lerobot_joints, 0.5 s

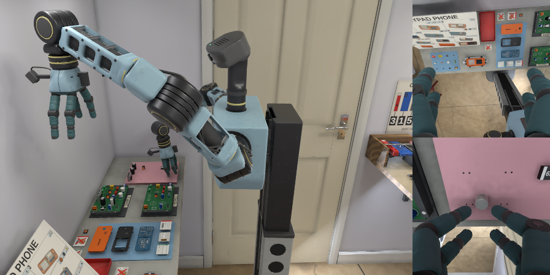R joints 77 79 -103 116 83 -77 124, 336 -343 38, -20 -1 -98, 7 -100 0, 24, tips 18 -20 131, 19 20 131, -19 20 131, -19 -21 131. L joints 153 33 -130 62 -47 115 -70, 455 296 534, 0 0 -100, 0 -100 0, 112, tips 19 66 131, 19 -66 131, -19 -66 131, -19 66 131. Torso joints 773. Base. Camera 103 998 813, 4 -91 -41, -100 -5 0
{"right_j1.pos": 76.7, "right_j2.pos": 78.9, "right_j3.pos": -102.7, "right_j4.pos": 116.0, "right_j5.pos": 82.6, "right_j6.pos": -77.4, "right_j7.pos": 124.0, "right_grip.pos": 21, "right_thumb_x.pos": 18.2, "right_thumb_y.pos": -19.7, "right_thumb_z.pos": 130.9, "right_index_x.pos": 18.6, "right_index_y.pos": 20.4, "right_index_z.pos": 131.1, "right_middle_x.pos": -18.6, "right_middle_y.pos": 19.7, "right_middle_z.pos": 130.9, "right_ring_x.pos": -18.6, "right_ring_y.pos": -20.6, "right_ring_z.pos": 131.4, "left_j1.pos": 153.4, "left_j2.pos": 33.0, "left_j3.pos": -130.1, "left_j4.pos": 61.6, "left_j5.pos": -46.6, "left_j6.pos": 115.4, "left_j7.pos": -70.2, "left_grip.pos": 100, "left_thumb_x.pos": 18.6, "left_thumb_y.pos": 66.1, "left_thumb_z.pos": 131.0, "left_index_x.pos": 18.6, "left_index_y.pos": -66.1, "left_index_z.pos": 131.0, "left_middle_x.pos": -18.6, "left_middle_y.pos": -66.1, "left_middle_z.pos": 131.0, "left_ring_x.pos": -18.6, "left_ring_y.pos": 66.1, "left_ring_z.pos": 131.0, "t1.pos": 773.1, "forward.pos": 0.0, "left.pos": 0.0, "turn_left.pos": 0.0}

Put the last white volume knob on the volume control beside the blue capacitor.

{"right_j1.pos": 76.0, "right_j2.pos": 78.4, "right_j3.pos": -103.1, "right_j4.pos": 115.3, "right_j5.pos": 82.1, "right_j6.pos": -76.5, "right_j7.pos": 124.0, "right_grip.pos": 21, "right_thumb_x.pos": 18.7, "right_thumb_y.pos": -19.8, "right_thumb_z.pos": 130.9, "right_index_x.pos": 18.6, "right_index_y.pos": 19.9, "right_index_z.pos": 131.1, "right_middle_x.pos": -18.6, "right_middle_y.pos": 19.1, "right_middle_z.pos": 130.9, "right_ring_x.pos": -18.6, "right_ring_y.pos": -20.1, "right_ring_z.pos": 131.0, "left_j1.pos": 153.4, "left_j2.pos": 33.1, "left_j3.pos": -130.1, "left_j4.pos": 61.7, "left_j5.pos": -46.6, "left_j6.pos": 115.4, "left_j7.pos": -70.1, "left_grip.pos": 100, "left_thumb_x.pos": 18.6, "left_thumb_y.pos": 66.1, "left_thumb_z.pos": 131.0, "left_index_x.pos": 18.6, "left_index_y.pos": -66.1, "left_index_z.pos": 131.0, "left_middle_x.pos": -18.6, "left_middle_y.pos": -66.1, "left_middle_z.pos": 131.0, "left_ring_x.pos": -18.6, "left_ring_y.pos": 66.1, "left_ring_z.pos": 131.0, "t1.pos": 773.1, "forward.pos": -0.1, "left.pos": 0.1, "turn_left.pos": 0.0}
